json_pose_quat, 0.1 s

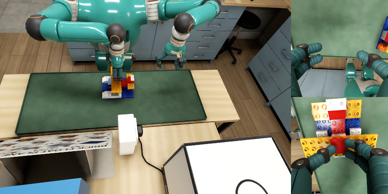R 480 -1 116, 2 1 -100, 100 -3 2, 14, tips 0 -15 144, 12 16 147, -12 16 146. L 480 243 167, 0 0 -100, -1 -100 0, 59, tips 0 39 137, 12 -37 138, -12 -37 139. Base. Camera 1027 -29 778, -52 18 -83, 15 98 12
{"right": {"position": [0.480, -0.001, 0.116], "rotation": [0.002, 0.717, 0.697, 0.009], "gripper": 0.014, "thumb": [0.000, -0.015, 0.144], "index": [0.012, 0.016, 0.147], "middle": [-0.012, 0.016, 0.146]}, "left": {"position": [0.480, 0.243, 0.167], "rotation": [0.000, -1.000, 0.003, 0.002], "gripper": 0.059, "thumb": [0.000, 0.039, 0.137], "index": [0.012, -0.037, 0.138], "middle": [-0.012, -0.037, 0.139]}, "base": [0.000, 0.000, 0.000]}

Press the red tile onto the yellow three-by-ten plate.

{"right": {"position": [0.480, 0.001, 0.113], "rotation": [0.001, 0.717, 0.697, 0.005], "gripper": 0.000, "thumb": [0.000, 0.013, 0.128], "index": [0.012, -0.008, 0.135], "middle": [-0.012, -0.007, 0.135]}, "left": {"gripper": 0.060, "index": [0.012, -0.038, 0.139], "middle": [-0.012, -0.038, 0.139]}}
